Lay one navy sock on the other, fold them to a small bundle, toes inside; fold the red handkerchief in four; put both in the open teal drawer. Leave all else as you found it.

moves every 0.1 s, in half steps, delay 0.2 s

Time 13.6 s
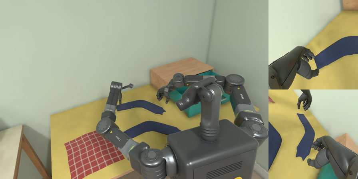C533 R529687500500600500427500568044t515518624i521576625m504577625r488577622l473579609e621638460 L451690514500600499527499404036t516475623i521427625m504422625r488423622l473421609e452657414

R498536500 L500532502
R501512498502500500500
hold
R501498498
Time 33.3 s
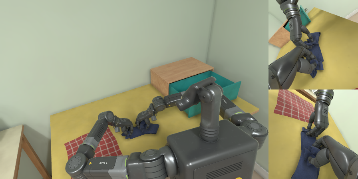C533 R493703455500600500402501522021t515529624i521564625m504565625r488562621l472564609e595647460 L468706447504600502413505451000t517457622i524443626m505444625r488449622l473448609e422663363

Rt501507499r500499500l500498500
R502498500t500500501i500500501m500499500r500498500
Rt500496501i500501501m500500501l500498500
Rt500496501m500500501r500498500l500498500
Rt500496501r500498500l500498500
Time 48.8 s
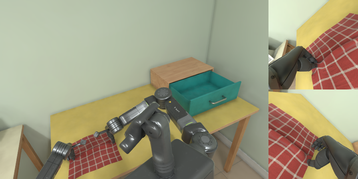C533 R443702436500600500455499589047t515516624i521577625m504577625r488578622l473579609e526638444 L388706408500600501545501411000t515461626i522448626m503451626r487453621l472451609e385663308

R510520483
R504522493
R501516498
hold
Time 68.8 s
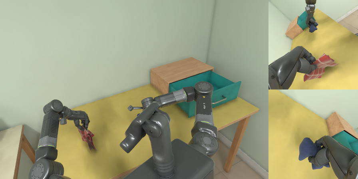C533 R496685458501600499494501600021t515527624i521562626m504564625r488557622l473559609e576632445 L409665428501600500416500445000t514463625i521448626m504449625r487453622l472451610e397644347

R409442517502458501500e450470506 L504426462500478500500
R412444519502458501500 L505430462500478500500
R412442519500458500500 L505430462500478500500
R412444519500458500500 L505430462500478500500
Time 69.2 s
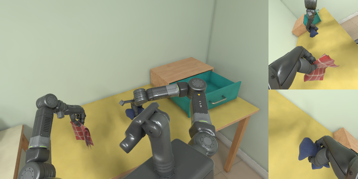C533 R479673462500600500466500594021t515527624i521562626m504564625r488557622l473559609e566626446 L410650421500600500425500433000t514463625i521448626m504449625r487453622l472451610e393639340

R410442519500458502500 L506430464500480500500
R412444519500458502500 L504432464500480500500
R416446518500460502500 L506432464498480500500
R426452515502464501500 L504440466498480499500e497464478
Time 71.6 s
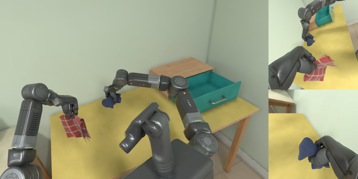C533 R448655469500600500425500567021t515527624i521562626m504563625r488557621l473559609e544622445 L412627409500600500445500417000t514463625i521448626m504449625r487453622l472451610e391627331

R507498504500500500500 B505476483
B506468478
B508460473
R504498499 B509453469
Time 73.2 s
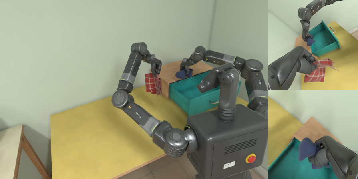C533 R588655539500600500460500592020t515527624i521562626m504563625r488557621l473559609e665622477 L530627499500600499415500447000t514463625i521448626m504449625r487453622l472451610e478627437

B508454468
B507460473
B506468479
B505475483
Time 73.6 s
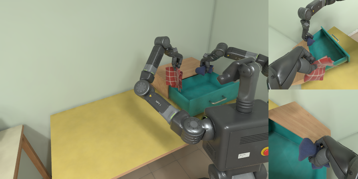C533 R624655546500600500469500595020t515527624i521562626m504563625r488557621l473559609e694622477 L562627512500600499410499456000t514463625i521448626m504449625r487453622l472451610e504627455

B504484489
B502493495
hold
hold
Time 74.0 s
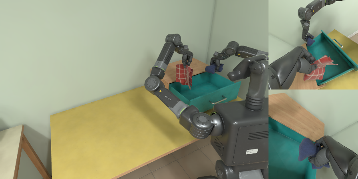C533 R637655548500600500472500596020t515527624i521562626m504563625r488557621l473559609e704622476 L574627516500600500409499459000t514463625i521448626m504449625r487453622l472451610e514627461

hold
hold
hold
hold
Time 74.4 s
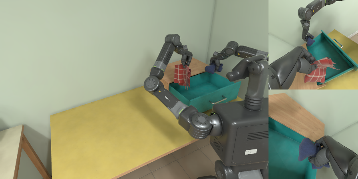C533 R636655547500600500472500596020t515527624i521562626m504563625r488557621l473559609e704622476 L573627516500600500409500459000t514463625i521448626m504449625r487453622l472451610e514627461

hold
hold
hold
hold
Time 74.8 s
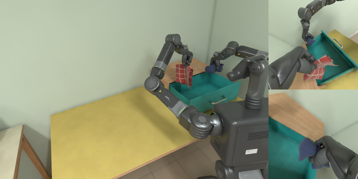C533 R636655547500600500472500596020t515527624i521562626m504563625r488557621l473559609e705622476 L573627516500600500409500459000t514463625i521448626m504449625r487453622l472451610e514627461

hold
hold
hold
hold
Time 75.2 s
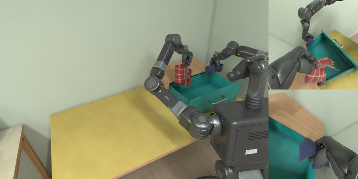C533 R636655547500600500472500596020t515527624i521562626m504563625r488557621l473559609e705622476 L573627516500600500409500459000t514463625i521448626m504449625r487453622l472451610e514627461

L501526498
L503556495
L503584495
L503598495
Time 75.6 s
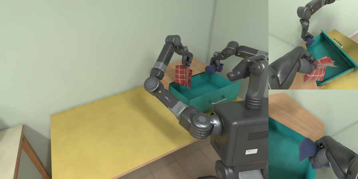C533 R636655547500600500472500596020t515527624i521562626m504563625r488557621l473559609e705622476 L574632516500600500409500459000t514463625i521448626m504449625r487453622l472451610e513631461

L503606495
L505610495e474560484
L512606499e480554486
L523600503e495548495
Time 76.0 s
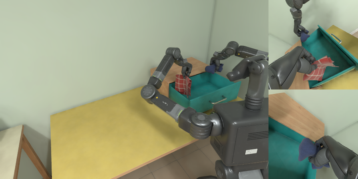C533 R636655547500600500472500596020t515527624i521562626m504563625r488557621l473559609e705622476 L574653515500600500409500459000t514463625i521448626m504449625r487453622l472451610e507643458

L544576514
L565556524
L577546529
L577544529
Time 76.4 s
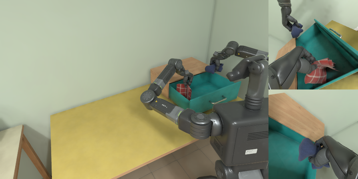C533 R636655547500600500472500596020t515527624i521562626m504563625r488557621l473559609e705622476 L582670518500600499409500459000t514463625i521448626m504449625r487453622l472451610e509651460

L572548528
L568554527502500500500
L563560524
L556566522e545526518
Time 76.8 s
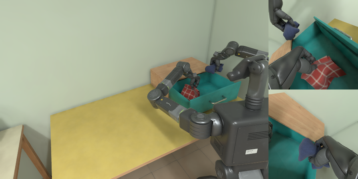C533 R636655548500600500472500596020t515527624i521562626m504563625r488557621l473559609e705622476 L597680525500600499409500459000t514463625i521448626m504449625r487453622l472451610e520655467

L550566519e541524515
L541564515
L531558511
L523548509t502486496
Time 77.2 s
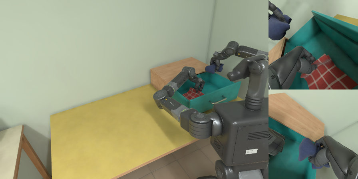C533 R636655547500600500472500596020t515527624i521562626m504563625r488557621l473559609e705622476 L607694529500600500409500459000t514463625i521448626m504449625r487453622l472451610e528660470

L513530503t501491497i500503499m500499499r500496500l499496500
Lt501501499i500493500m500491500r500488500l499488500
Lt500508499i500487500m500489499r500485500l499484500
L498498499t500510500i500486500m500488500r501490500l500487500
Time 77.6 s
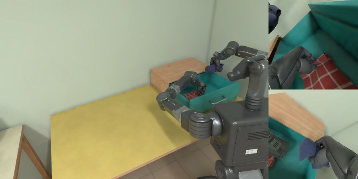C533 R636655547500600500472500596020t515527624i521562626m504563625r488557621l473559609e705622476 L610701531500600500409500459001t515462624i521447626m504446625r487448622l472447610e531664471

R500498498 Li500492499m500493500r500492500l501493500
Li500498499l501496500
hold
hold
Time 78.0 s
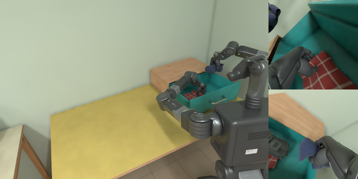C533 R636655547500600500472500596020t515527624i521562626m504563625r488557621l473559609e705622476 L610701531500600500409500459022t515472624i521435625m504435625r487435622l472433610e531664470

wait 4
L498496499
hold
hold
hold
R501498494 L499470496t500503500i500497500m500497500r500497500l500497500
R500498492 L497440497
R502504489 L490410494t500502500
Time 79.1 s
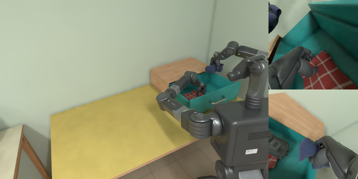C533 R636655547500600500472500596020t515527624i521562626m504563625r488557621l473559609e705622476 L610700531500600500409500459023t515472624i521435625m504435625r487434622l472432610e531663471

R502516489 L483400490
R502540491 L470394484e482444500
R501560496 L459394481
R501574498 L449396477
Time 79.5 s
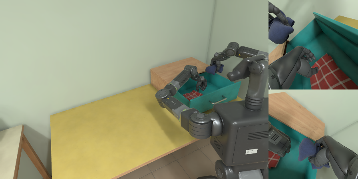C533 R637657546500600500472500596020t515527624i521562626m504563625r488557621l473559609e707624476 L608683530500600500409500459028t515475624i521432625m504432625r487431622l472429610e529654471

R499584496 L447400475
R500596498 L443404476
R500604498 L447418475
R500606498 L458442477
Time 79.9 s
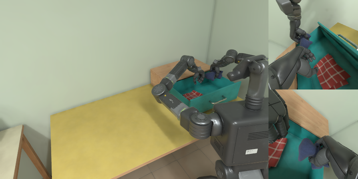C533 R637673546500600500472500596020t515527624i521562626m504563625r488557621l473559609e709631477 L598663525500600500409500459028t515475624i521432625m504432625r487431622l472429610e522645469

R500602498 L467462483
R500586498 L481482490
R499566496i500499499
R499536496t500496501i500505500m500506501r499507501l499507502
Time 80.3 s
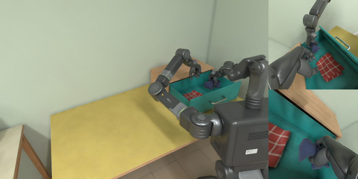C533 R637694546500600499472501596020t515527624i521562626m504563625r488557621l473559609e709641478 L590652522500600500409500459028t515475624i521432625m504432625r487431622l472429610e518641466

Rt500485501i500518501m500517501r500517502l498518502
Rt501479500i500521500m500523500r500529500l498527500
Rt501482499i500521499r501522499l500519499 L500498498
Rm500510499l502511498
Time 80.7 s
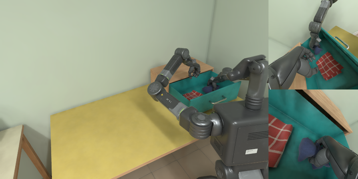C533 R637701546500600500472500596041t514518625i521573627m504575626r487569623l471572612e709643478 L589652522500600500409500459028t515475624i521432625m504432625r487431622l472429610e518641466

Rr500506499l502507498
hold
hold
Rr500501500
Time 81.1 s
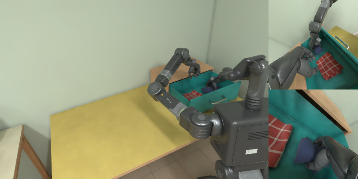C533 R637701546500600500472500596070t515504624i521589625m504589625r488588622l472589609e709643478 L589652522500600500409500459028t515475624i521432625m504432625r487431622l472429610e519641466

hold
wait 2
R500470498m500501500r500501500l500502499
R500442498t500494500i500506500m500507500r500507500l500506497
R500416498i500507500r500507500l499507497
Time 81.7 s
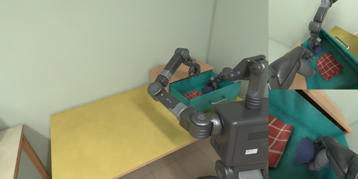C533 R637699546500600499472501596071t515504624i521589625m504589625r488590622l473590609e709642478 L589652522500600500409500459028t515475624i521432625m504432625r487431622l472429610e519641466

R501408498t500495500e497454497
R500396498r500502500l499505498
R500388498
R500386498
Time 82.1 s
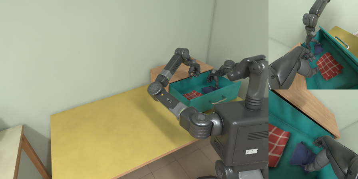C533 R637682546500600500472500596084t515498624i521596625m504596625r488596622l473595607e709634477 L589652522500600500409500459028t515475624i521432625m504432625r487431622l472429610e519641466

R500386498
R500400498
R500422498
R500454498
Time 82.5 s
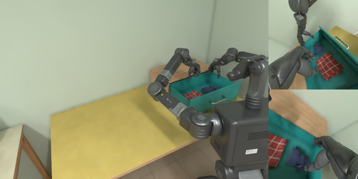C533 R637660546500600500472500596084t515497624i521596625m504596625r488597622l472597606e707625476 L589652522500600500409500459028t515475624i521432625m504432625r487431622l472429610e519641466

hold
hold
hold
hold
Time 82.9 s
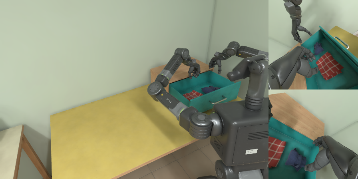C533 R637655546500600500472500596084t515497624i521596625m504596625r488597622l472597606e706622476 L589652522500600500409500459028t515475624i521432625m504432625r487431622l472429610e519641466

hold
hold
hold
hold
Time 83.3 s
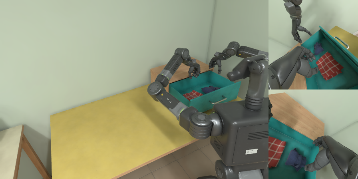C533 R637655546500600500472500596084t515497624i521596625m504596625r488597622l472597606e706622476 L589652522500600500409500459028t515475624i521432625m504432625r487431622l472429610e519641466

hold
hold
hold
hold
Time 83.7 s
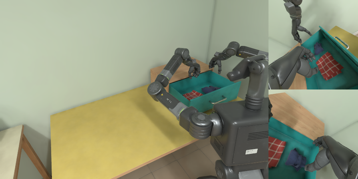C533 R637655546500600500472500596084t515497624i521596625m504596625r488597622l472597606e706622476 L589652522500600500409500459028t515475624i521432625m504432625r487431622l472429610e519641466

done
